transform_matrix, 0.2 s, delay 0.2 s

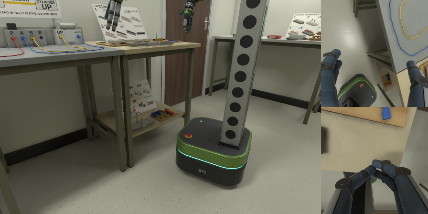R 335 -175 939, 7 -12 -99, -7 -99 12, 0, tips 0 -5 144, 12 4 146, -12 3 146. L 385 584 991, 44 6 -90, 72 -63 31, 126, tips 0 75 145, 12 -74 147, -12 -74 147. Base. Camera -251 1268 974, 45 -81 -39, -87 -49 1
right matrix: 0.995 -0.067 0.074 0.335 -0.058 -0.991 -0.120 -0.175 0.082 0.115 -0.990 0.939; gripper: 0.000; thumb: 0.000 -0.005 0.144; index: 0.012 0.004 0.146; middle: -0.012 0.003 0.146
left matrix: 0.541 0.716 0.441 0.385 0.778 -0.625 0.060 0.584 0.318 0.311 -0.896 0.991; gripper: 0.126; thumb: 0.000 0.075 0.145; index: 0.012 -0.074 0.147; middle: -0.012 -0.074 0.147
base: 0.000 0.000 0.000

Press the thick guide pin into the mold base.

right matrix: 0.995 -0.067 0.073 0.336 -0.058 -0.991 -0.121 -0.175 0.081 0.116 -0.990 0.939; index: 0.012 0.003 0.145; middle: -0.012 0.002 0.145
left matrix: 0.542 0.717 0.438 0.385 0.779 -0.624 0.058 0.585 0.315 0.310 -0.897 0.990
base: -0.016 -0.046 0.055
